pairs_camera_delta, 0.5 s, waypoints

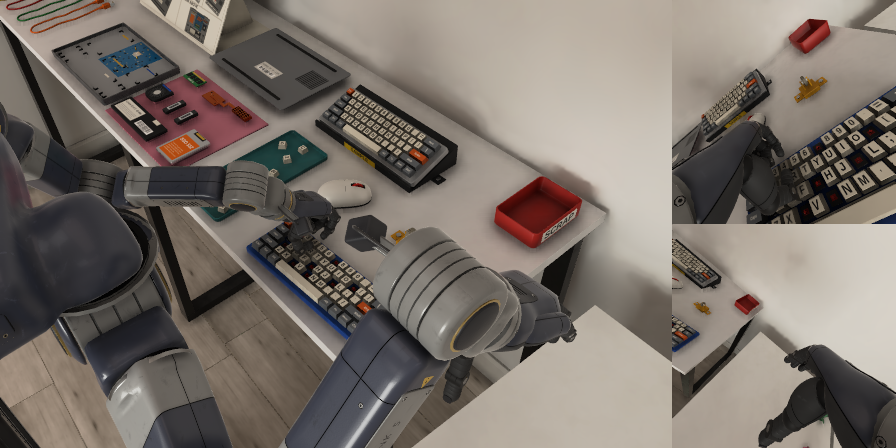R 152 126 644, 5 70 71, 74 -50 45, 96, tips 15 -12 123, 21 106 124, 4 106 125, -13 107 122, -28 104 102. L -37 36 1225, 5 70 71, -74 51 -45, 10, tips 18 -29 106, 18 -65 108, 6 -44 70, -10 -42 61, -21 -39 56. Base. Camera 920, -5 -70 -71

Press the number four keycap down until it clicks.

R: position x=+0 y=+0 z=+0 | L: position x=-5 y=-16 z=-10 grip=-9 thumb thumb_x=+0 thumb_y=-5 thumb_z=+0 index index_x=+1 index_y=+9 index_z=+0 middle middle_x=+0 middle_y=+0 middle_z=+4 ring ring_x=+0 ring_y=+2 ring_z=+5 little little_x=+0 little_y=+0 little_z=+4
